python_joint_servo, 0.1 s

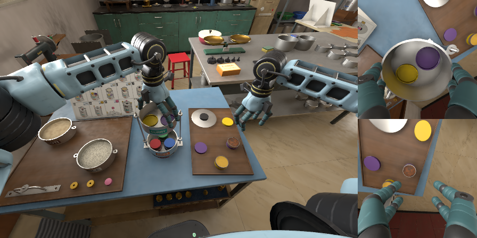R joints 107 80 -104 114 -86 98 -58, 394 -373 176, -10 -7 -99, 3 -100 7, 62, tips 18 -39 131, 19 39 131, -19 38 131, -19 -39 131. L joints 101 5 -91 72 -80 93 -74, 486 -40 222, 0 0 -100, -77 -63 0, 112, tips 19 70 128, 19 -73 127, -19 -73 127, -19 72 127. Torso joints 663. Base. Head -15 48. Camera 130 -23 581, 64 -17 -75, -26 -97 0
right.servo_j([1.875, 1.389, -1.821, 1.986, -1.509, 1.718, -1.008])
right.gripper.move(0.062)
right.move_thumb(0.018, -0.039, 0.131)
right.move_index(0.019, 0.039, 0.131)
right.move_middle(-0.019, 0.038, 0.131)
right.move_ring(-0.019, -0.039, 0.131)
left.servo_j([1.757, 0.082, -1.589, 1.253, -1.395, 1.628, -1.283])
left.gripper.move(0.112)
left.move_thumb(0.019, 0.070, 0.128)
left.move_index(0.019, -0.073, 0.127)
left.move_middle(-0.019, -0.073, 0.127)
left.move_ring(-0.019, 0.072, 0.127)
torso.move(0.663)
base.move(0.000, 0.000, 0.000)
head.move(-0.258, 0.839)

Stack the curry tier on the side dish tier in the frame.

right.servo_j([1.875, 1.388, -1.821, 1.986, -1.509, 1.718, -1.008])
right.move_index(0.019, 0.039, 0.132)
right.move_middle(-0.019, 0.039, 0.131)
left.servo_j([1.678, 0.093, -1.644, 1.284, -1.453, 1.543, -1.271])
left.move_thumb(0.017, 0.044, 0.134)
left.move_index(0.020, -0.030, 0.134)
left.move_middle(-0.018, -0.032, 0.134)
left.move_ring(-0.018, 0.030, 0.134)
